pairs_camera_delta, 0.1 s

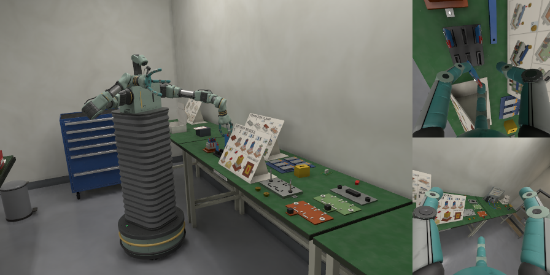R -257 -328 1856, 96 9 -28, -29 22 -93, 142, tips 0 -82 147, 71 41 147, -71 41 147. L 155 -27 2275, 23 89 39, 65 -44 62, 52, tips 0 40 146, 27 -16 152, -27 -15 152. Base. Camera 1504, -6 -97 -24

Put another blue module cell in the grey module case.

R: position x=+0 y=+0 z=+0 rotation rx=-0.1 ry=+0.0 rz=+0.0 | L: position x=-1 y=-12 z=+2 rotation rx=-0.9 ry=-12.0 rz=-3.4 grip=-15 thumb thumb_x=+0 thumb_y=+1 thumb_z=+1 index index_x=-5 index_y=+1 index_z=-1 middle middle_x=+5 middle_y=+1 middle_z=-1 | base forward=+0 left=+0 turn_left=+0.0
